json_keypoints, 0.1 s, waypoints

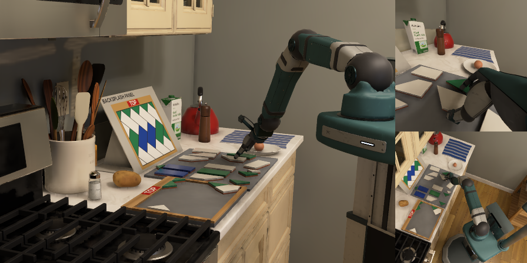R -51 -723 40, 38 -44 -81, -76 -65 0, 39, tips 16 10 124, 15 83 126, 6 43 74. Base. Camera 1090 973 540, -48 -85 -20, -87 48 3
{"arm": {"points": [-96.9, -670.4, 137.3, -29.1, -703.9, 39.6, -73.6, -742.5, 39.7], "thumb": [15.7, 9.5, 124.5], "index": [15.2, 83.4, 125.6], "middle": [6.3, 43.4, 73.9]}, "base": [0.0, 0.0, 0.000]}

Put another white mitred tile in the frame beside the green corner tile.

{"arm": {"points": [-88.8, -681.4, 120.6, -19.5, -716.1, 24.3, -64.5, -755.1, 24.3], "thumb": [15.7, 9.8, 124.4], "index": [15.2, 83.6, 125.6], "middle": [6.3, 43.5, 74.0]}}
